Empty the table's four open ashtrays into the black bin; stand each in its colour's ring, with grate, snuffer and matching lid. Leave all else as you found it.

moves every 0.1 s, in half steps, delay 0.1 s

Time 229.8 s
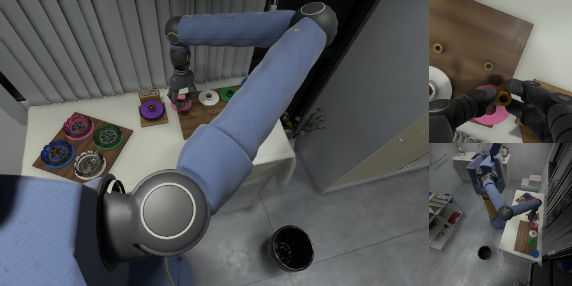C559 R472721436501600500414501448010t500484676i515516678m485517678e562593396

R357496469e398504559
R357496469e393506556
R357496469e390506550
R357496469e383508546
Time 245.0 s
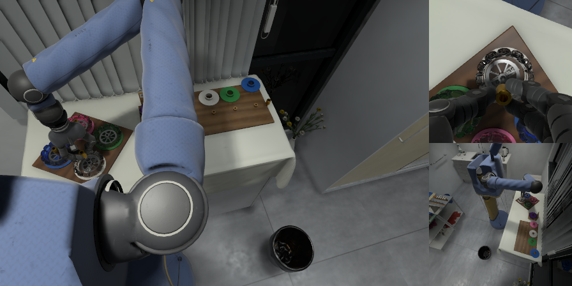C559 R386721367500600500415500448010t500484677i515516678m485516678e469592418

hold
hold
R500500498
hold
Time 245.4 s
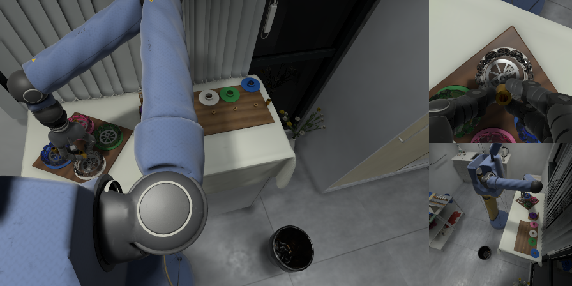C559 R386721367500600500415500448010t500484677i515516678m485516678e470592418

hold
hold
R499506496
R499516494
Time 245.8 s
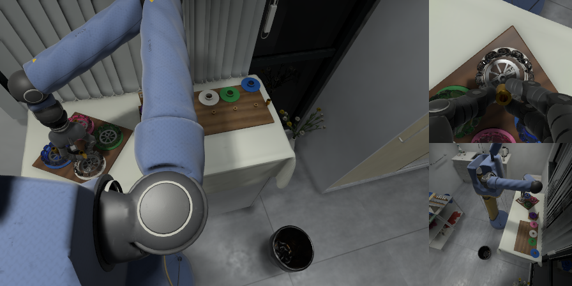C559 R386721367500600500415500448010t500484677i515516678m485516678e470593418

R499530494
R499540494
R497538496
R497532496
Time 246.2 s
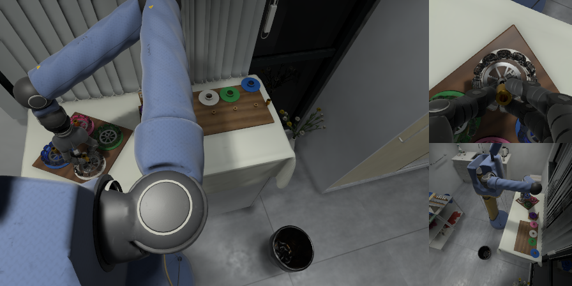C559 R386729367500600500415500448010t500484677i515516678m485516678e468600418

R498522498
R500518498
R499514496e500510500
R499512496
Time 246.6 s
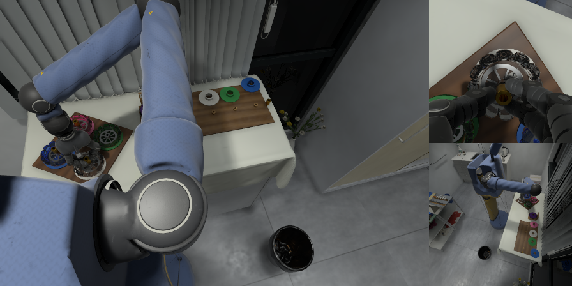C559 R386734367500600500415500448010t500484677i515516678m485516678e467603419

R498504498
hold
hold
hold
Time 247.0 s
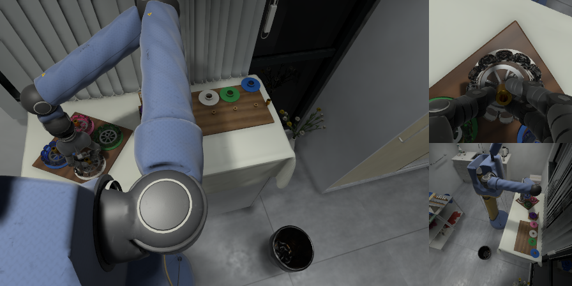C559 R386735367500600500415500448010t500484677i515516678m485516678e467603419

Rt500505498i500496498m500496498
R498496498t500501500i500499500m500499500
Rt500499500i500501500m500501500
R497496496t500497500i500502500m500502500
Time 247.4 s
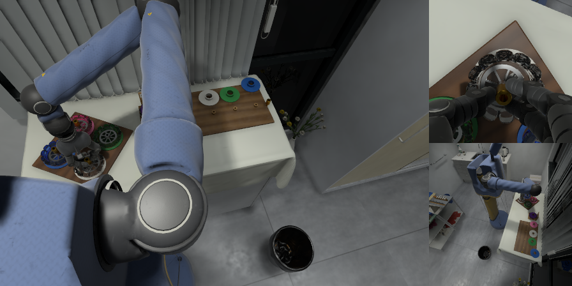C559 R386735367500600500415500448012t500483677i515517679m485517678e467603419

Rt500496500i500504500m500504500
Rt500494500i500506500m500506500
R500498498
R500490498m500503500
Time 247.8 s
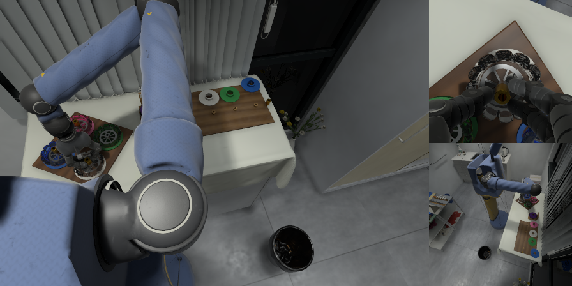C559 R386734367500600500415500448023t500477677i515522678m485522678e467603419

R500478498
R500456498
R502432498
R513426506e530442496
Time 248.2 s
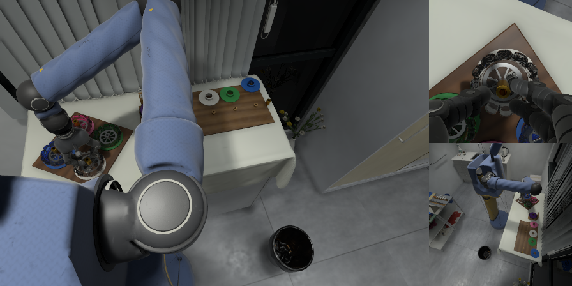C559 R386726367500600500415500448025t500476677i515523679m485523678e469597418

R536438515e557446499
R565462530
R592484543
R613498553e642498498
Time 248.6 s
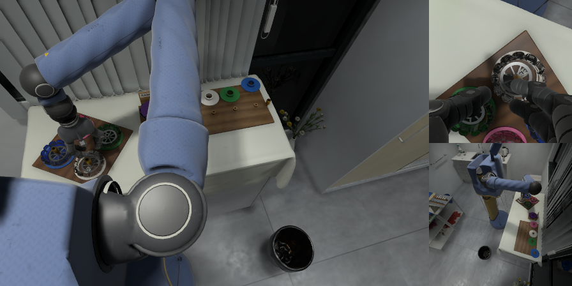C559 R399717373500600500415500448025t500476677i515523679m485523678e486589418

R623504557e655496490
R621504555e655498481
R623502555e655500471
R622500557e651500462
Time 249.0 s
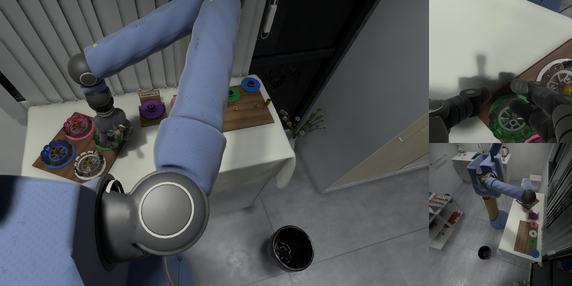C559 R426718385499600500415499448025t500476677i515523679m485523678e519588414

R622502557e650504454
R624502559e646504444
R623502557e639504438
R623502557e631506433
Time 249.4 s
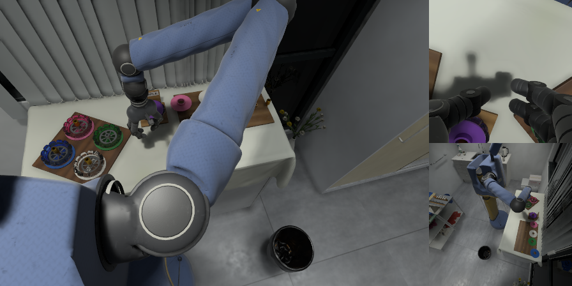C559 R452719398499600500415499448025t500476677i515523679m485523678e549589403

R623500557e620506429
R625502557e617508424
R623502557e603512424
R624500559e595512424
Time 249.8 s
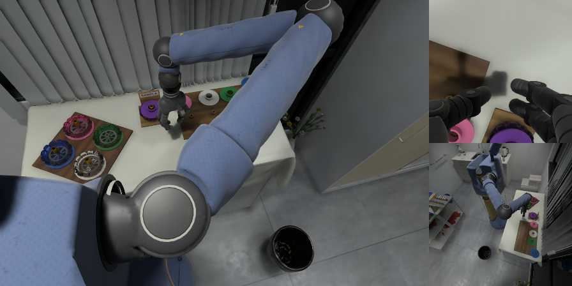C559 R479720410499600500415499448025t500476677i515523679m485523678e574590387

R622500559e585514426
R623502557e574518430
R623500557e564514434
R624500559e555512440
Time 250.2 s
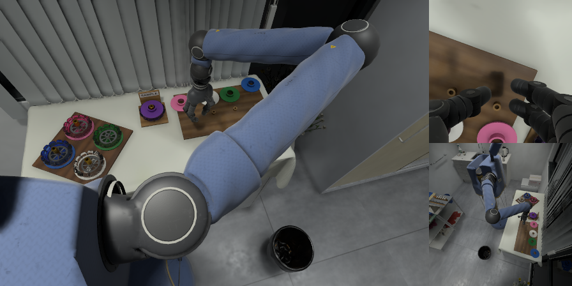C559 R505721422499600500415499448025t500476677i515523679m485523678e590592372

R623502557e545514448
R623500557e541514451
R623500557e533512459
R624500559
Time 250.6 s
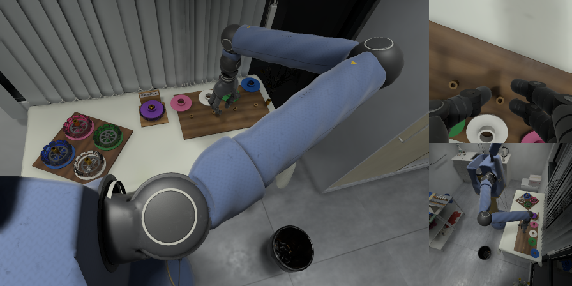C559 R532722435499600500415499448025t500476677i515523679m485523678e600595361

R622500557
R622500557e511510485
R622500559e503502495
R622498559e497502505
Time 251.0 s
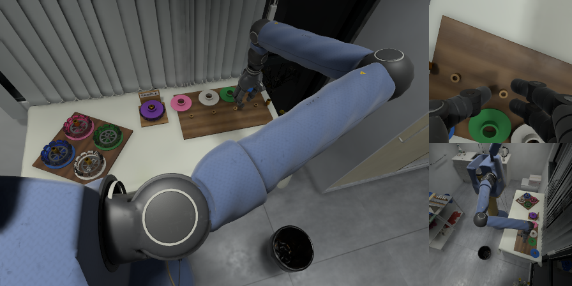C559 R559723447499600500415499448025t500476677i515523679m485523678e603596357

R622500557e492504512
R613498555e491516516
R597498548e490528520
R574498534
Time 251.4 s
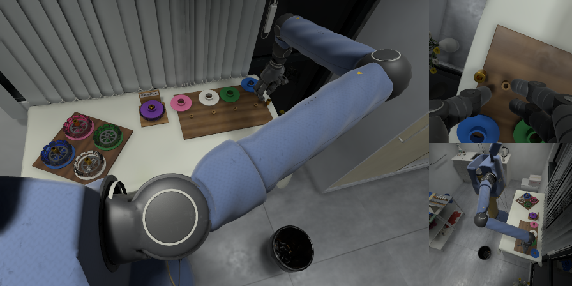C559 R583724458499600499415499448025t500476677i515523679m485523678e602599358

R547498523
R521496512
R505496503
hold
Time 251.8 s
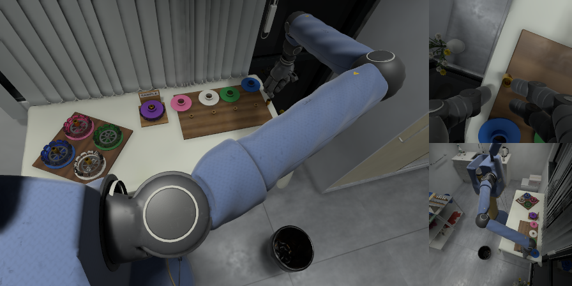C559 R590724462499600500415500448025t500476677i515523679m485523678e601600359

hold
hold
hold
R496494499
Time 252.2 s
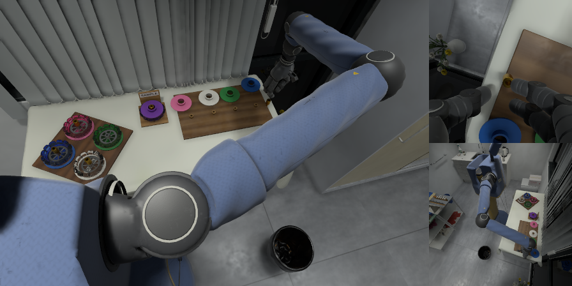C559 R590724462500600500415500448025t500476677i515523679m485523678e601600359

R496494499
hold
hold
R495510495
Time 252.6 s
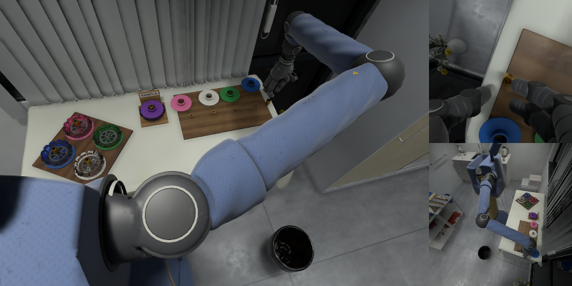C559 R590724462500600500415500448025t500476677i515523679m485523678e601600360

R492524491
R492546489
R492558491
R495554493e493540514
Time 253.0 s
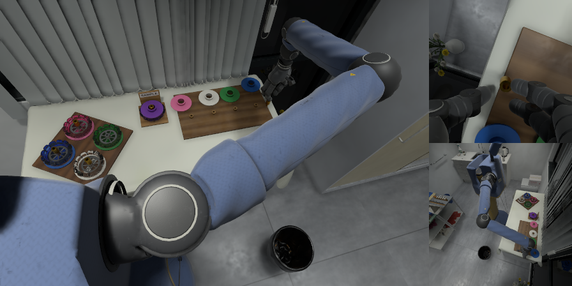C559 R589733461500600500415500448025t500476677i515523679m485523678e600603361

R497536495e492532512
R499516496e495522507
hold
hold
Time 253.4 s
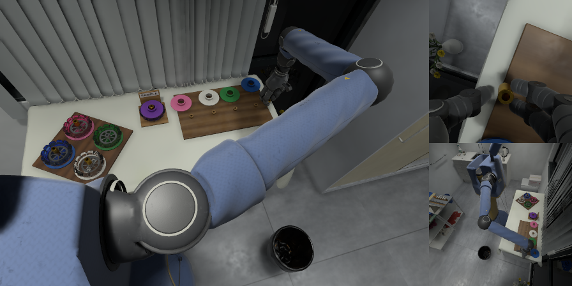C559 R589739461500600500415500448025t500476677i515523679m485523678e601607361

hold
hold
R497498496t500506500i500494500m500495500
R497500496
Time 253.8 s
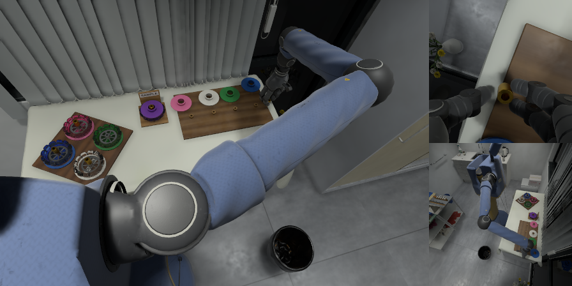C559 R589739461500600500415500448023t500477677i515522679m485523678e601607361

R497500496t500506500i500494500m500495500
R498500498t500506500i500494500m500495500
Rt500506500i500494500m500495500
Rt500502499i500498499m500499499
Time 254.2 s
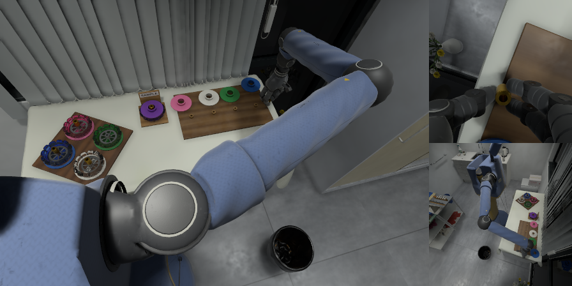C559 R588739461500600500415500448012t500483678i515516679m485518679e600608361

Rt500504498i500496498m500497499
R499498496t500507497i500494497m500495498
Rt500509496i500493497m500494497
Rm500494498
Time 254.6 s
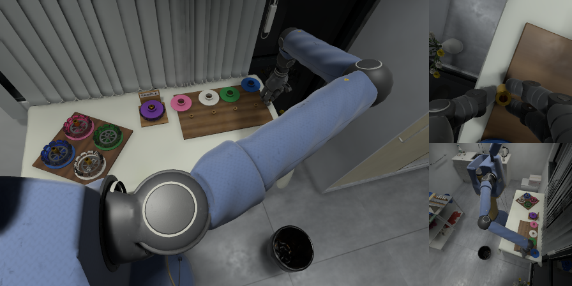C559 R589739461500600500415500448010t500484677i515516678m485517678e600608361

Rm500493498
R499496496i500493498
hold
hold
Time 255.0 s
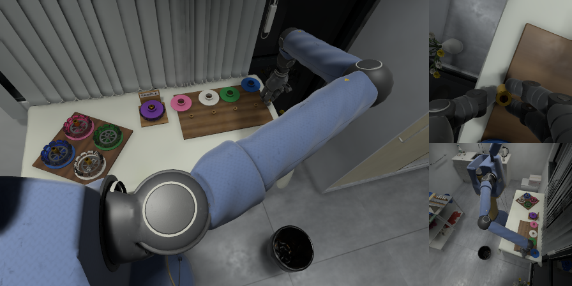C559 R589739460500600500415500448010t500484676i515516678m485517678e601608361

hold
R498482498
R497464496
R495438497
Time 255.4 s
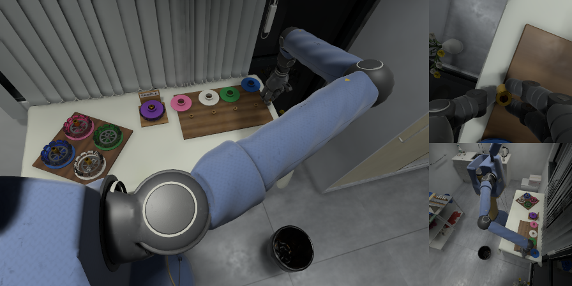C559 R589736461500600500415500448010t500484676i515515678m485517678e601607360

R491420494
R467422488
R441442479e498478500
R409470471
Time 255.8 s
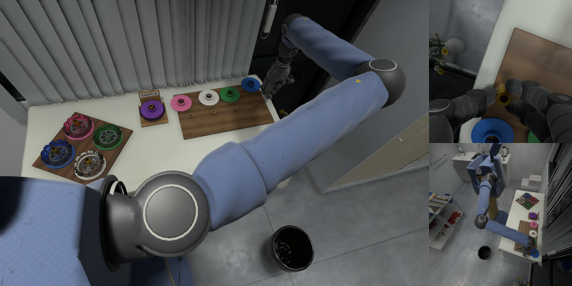C559 R582723458500600501415500448010t500484676i515515678m485517678e603602357

R383486464
R369496459498500500500
R365496456e486498521
R363496456e478494531
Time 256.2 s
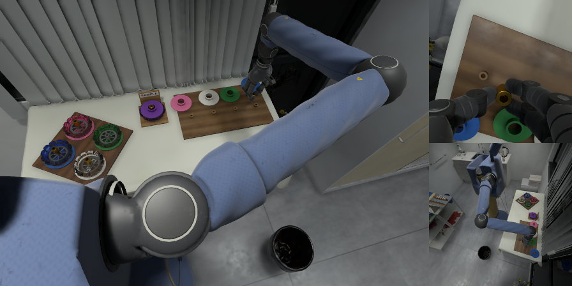C559 R557721451501600501415501448010t500484676i515515678m485517678e602601359

R362496454e476496533
R362498454e469500541
R363498456e464500546
R363496456e457498551
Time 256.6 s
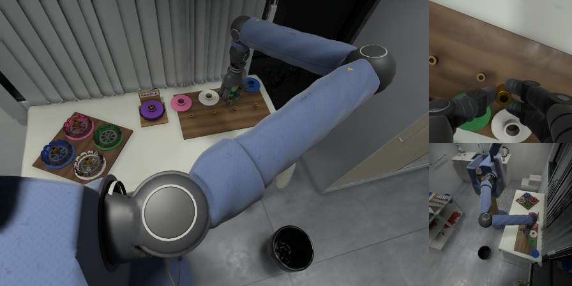C559 R528721442501600500415501448010t500484676i515515678m485517678e596600367

R363496456e454498554
R363496456e448498557
R363496456e437500563
R363496456e431498565
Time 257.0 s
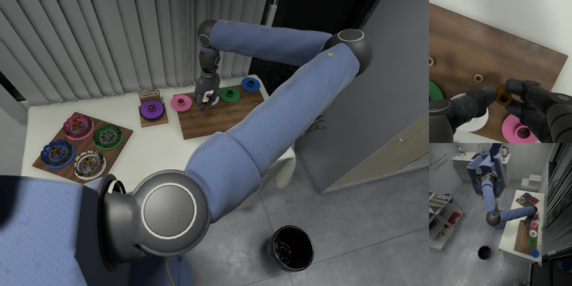C559 R500721433501600500415501448010t500484676i515515678m485517678e584598380

R363494456
R365496456
R365496456e411504567
R363496456e401502567
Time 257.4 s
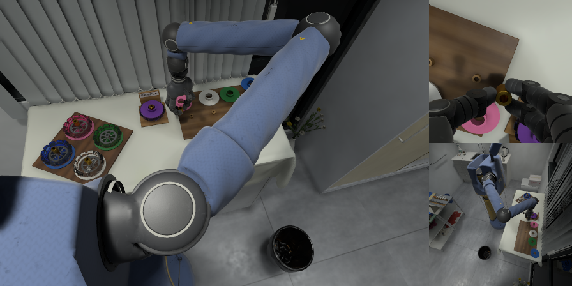C559 R471721425501600500414501448010t500484676i515515678m485517678e566598395

R363496456e398502563
R364498454e393508558
R363494456e389508555
R365496456e383508550
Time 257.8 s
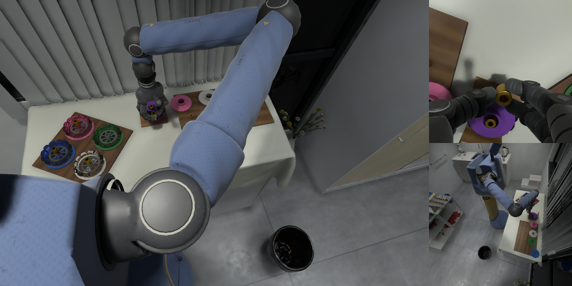C559 R443721416501600500415501448010t500484676i515515678m485517678e542598408

R363494456e380506544
R364498454e373510538
R369496455e376506531
R382494460e378474520
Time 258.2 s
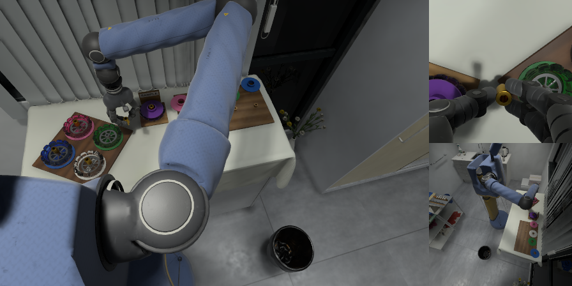C559 R414721408501600500414500448010t500484676i515515678m485517678e513599417

R402496467e392468511
R430496477e430488506
R458496486e466502503
R482498493
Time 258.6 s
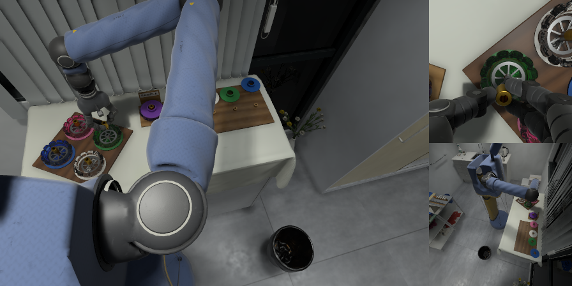C559 R398720403501600500414500448010t500484676i515515678m485517678e496594419

R495498497
hold
hold
hold
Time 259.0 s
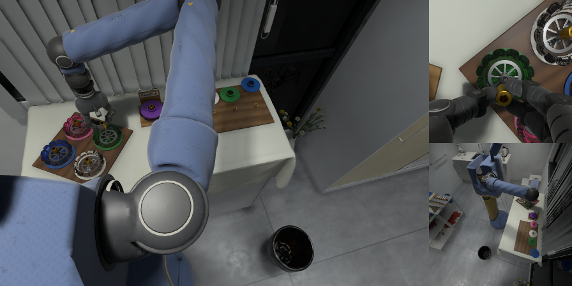C559 R398720403500600500415500448010t500484676i515515678m485517678e495594419

hold
R497506496507500503500
R499514494513500506500
R498528492522500510500
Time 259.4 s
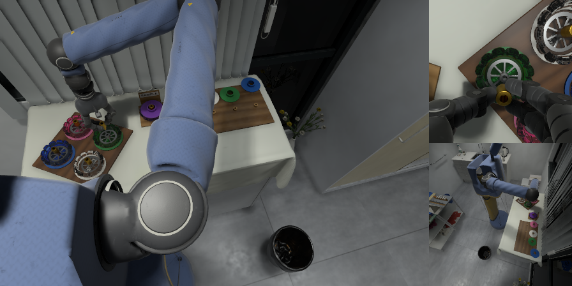C559 R398722403498600504414501448010t500484676i515515678m485517678e496595419

R496536491527500513500
R496540491522500510500
R496538493513500506500
R497532496t500507498i500493497m500492497
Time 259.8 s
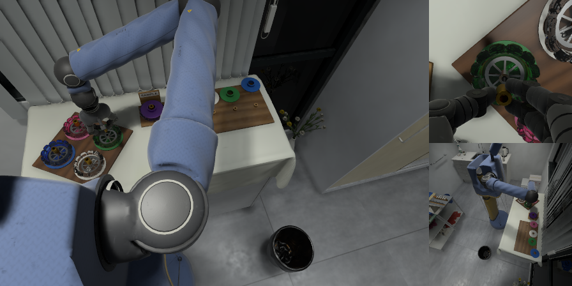C559 R397730402492598519414503448010t500484676i515515678m485517678e495602419

R498524498
R500520498e504516501
R500520498e498510500
Re500508500
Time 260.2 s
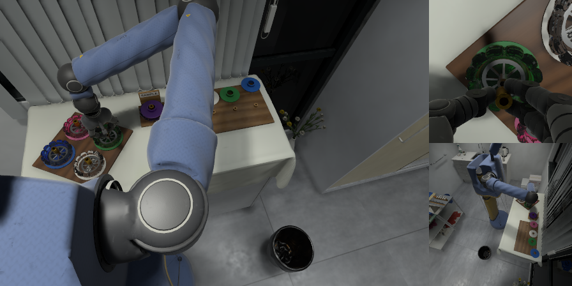C559 R397734402491598520414503448009t500483677i515514677m485516677e494604420

Ri500496499m500494498
R500502500
hold
hold
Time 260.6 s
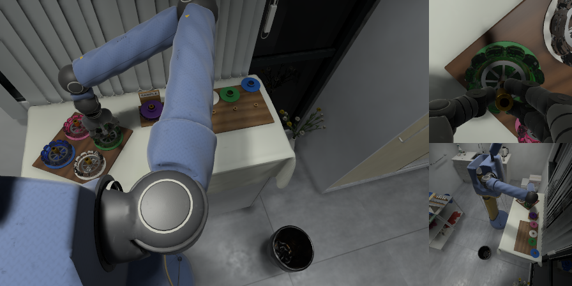C559 R397735402491598520414503448009t500483677i515514677m485516677e494604420

R499494496
R500482498
R498460498
R498434498
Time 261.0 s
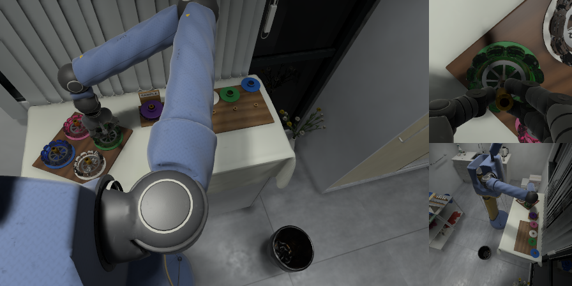C559 R397731402491598519414502449009t500483677i515514678m485516677e495602419

R499434496
R499448496
R499472496e504480497
hold
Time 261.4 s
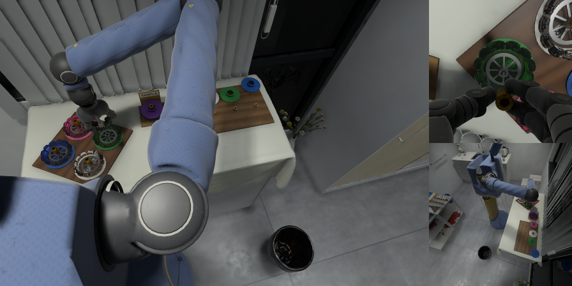C559 R397721402491598520414503448009t500483677i515514678m485516677e496594419

R498496498
hold
Rt500509496m500494498
R499500496
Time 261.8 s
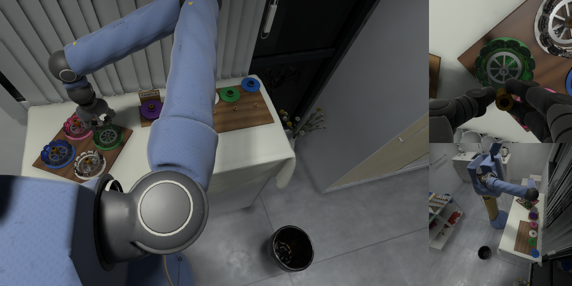C559 R397721402491598519414503448009t500483677i515514678m485516677e496594419

R499508496498500498500
R501522494495500497500
R503536493493500497500
R505544493493500497500
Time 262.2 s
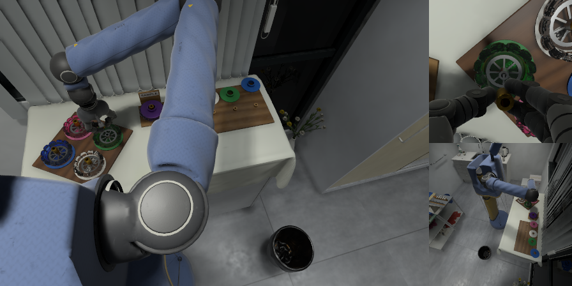C559 R398725401493598516414502448009t500484677i515514678m485516678e496597419

R503540493
R499530496
R497522496e498516500
R497518496
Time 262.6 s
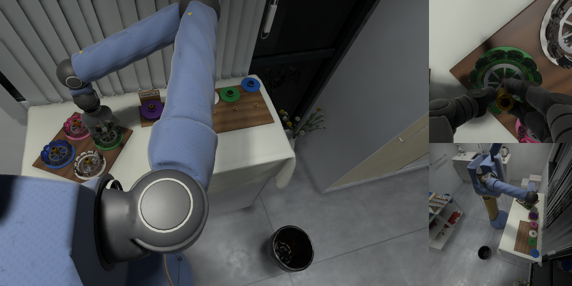C559 R398733401493599515414502448009t500484677i515514678m485516678e495603420

R499512496
R500506498
R500504498
hold
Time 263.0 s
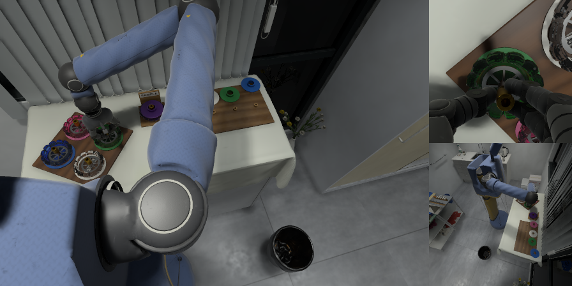C559 R398735401493599515414502448009t500484676i515515678m485517677e495604420

hold
hold
R500500498t500504499i500498500m500497499
Rt500499500i500499500m500499500
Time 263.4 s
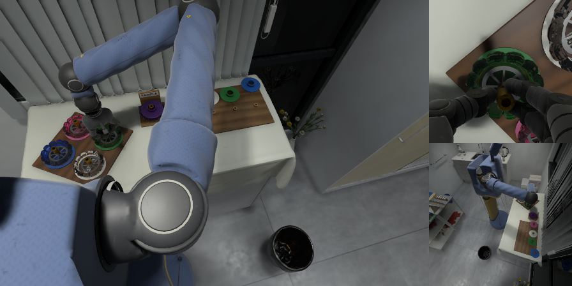C559 R398735401493599515414502448009t500484676i515515678m485517678e495604420

Rt500498500i500501500m500501500
Rt500497500i500503500m500503500
R498498498t500497500i500504500m500504500
Rt500494500i500507500m500506500
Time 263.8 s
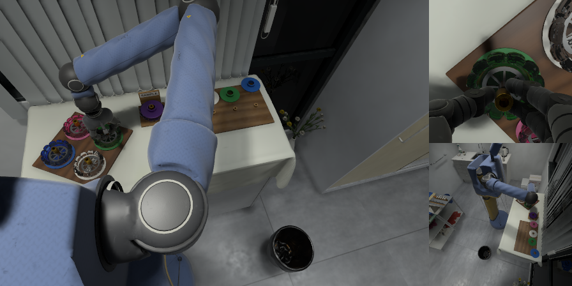C559 R398735401493599515414502448015t500481677i515517678m485520678e495604420

Ri500506500
Ri500505500m500502501
R499496496t500496500i500505500m500503500
R499484496t500488500i500512500m500511500
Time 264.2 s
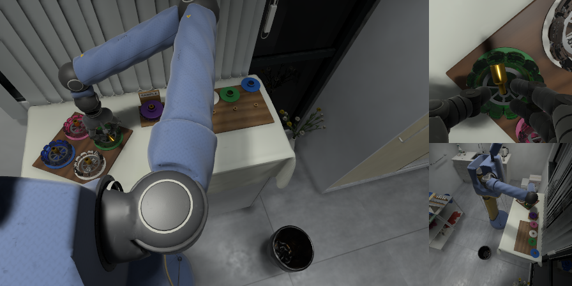C559 R398735401493599515414502448026t500475677i515524678m485524678e495604420

R500466498
R500440500
R507424503e521448494
R525430513e545448491
